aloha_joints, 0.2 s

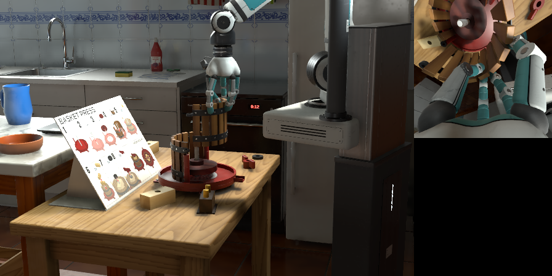R joints -42 -11 135 0 55 -158, 302 222 268, 0 0 -100, -94 -35 0, 9, tips 0 -8 147, 67 -17 149, 7 13 151, -8 12 150, -65 -20 150. Torso joints 678. Base. Camera -782 1650 578, 61 -76 -23, -78 -62 -2
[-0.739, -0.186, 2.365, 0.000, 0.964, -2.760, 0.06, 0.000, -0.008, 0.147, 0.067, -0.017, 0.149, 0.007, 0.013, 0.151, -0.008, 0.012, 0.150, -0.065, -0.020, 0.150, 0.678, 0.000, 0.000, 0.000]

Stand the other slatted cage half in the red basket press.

[-0.746, -0.137, 2.460, 0.000, 0.816, -2.752, 0.00, 0.000, 0.009, 0.135, 0.052, -0.018, 0.151, 0.005, 0.005, 0.148, -0.002, 0.002, 0.145, -0.046, -0.021, 0.150, 0.678, 0.000, 0.000, 0.000]
